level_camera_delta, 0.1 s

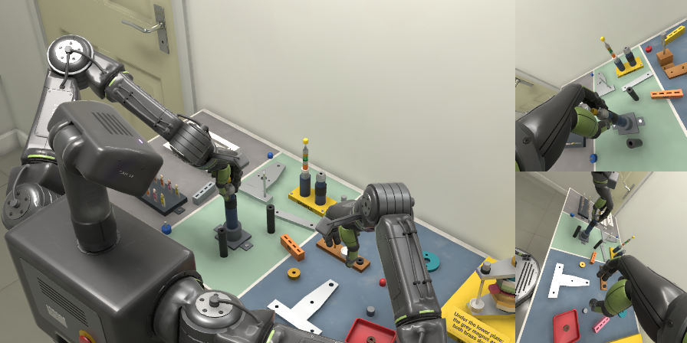R 125 922 909, 0 100 0, -40 0 92, 46, tips 15 17 124, 24 77 125, 7 77 126, -10 40 66, -21 39 60. L -100 980 1159, -1 100 -1, -43 -1 -90, 13, tips 21 -33 124, 24 -63 126, 5 -58 124, -10 -40 59, -21 -40 53. Base. Camera 1926, -2 62 78, 100 3 0

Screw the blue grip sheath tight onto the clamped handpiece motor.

R500500500500500500500t500500500m500500500r500500500l500500501 L502498498500549499487t493487495i498510497m501504497r500499498l500499499 B500500500
